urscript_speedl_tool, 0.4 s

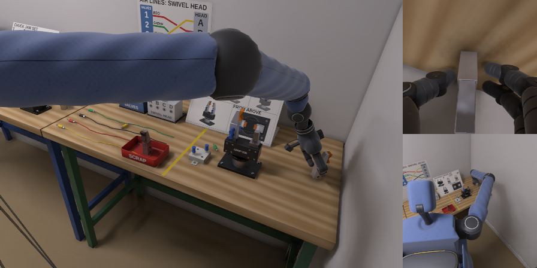R 464 624 789, 50 87 4, -7 0 100, 40, tips 0 -32 177, 15 31 178, -15 30 178. Base. Camera 673, 3 54 84, 100 -5 0

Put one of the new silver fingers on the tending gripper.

speedl(in_tool([0.001, -0.001, 0.000, 0.00, 0.00, 0.00]), a=5)
rq_move(198)
set_thumb([0.000, 0.012, 0.000])
set_index([0.000, -0.014, 0.000])
set_middle([0.000, -0.014, 0.000])
set_base([0.000, 0.000, 0.000])
